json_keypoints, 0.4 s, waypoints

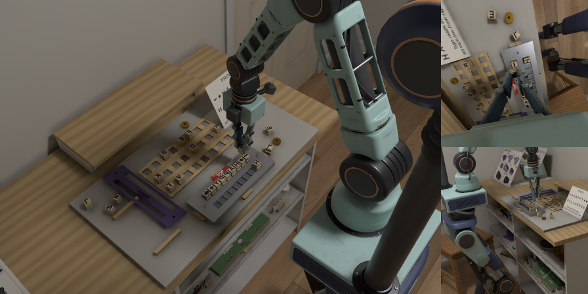R 406 -56 113, 1 0 -100, -100 3 -1, 15. Base. Camera -126 626 1095, 44 -49 -76, -76 -65 -2
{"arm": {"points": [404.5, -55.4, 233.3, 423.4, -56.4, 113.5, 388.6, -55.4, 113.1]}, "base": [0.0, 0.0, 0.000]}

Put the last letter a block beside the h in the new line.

{"arm": {"points": [364.1, -47.3, 222.8, 378.2, -48.3, 102.8, 350.3, -48.3, 102.8]}, "base": [-0.1, -0.1, 0.000]}
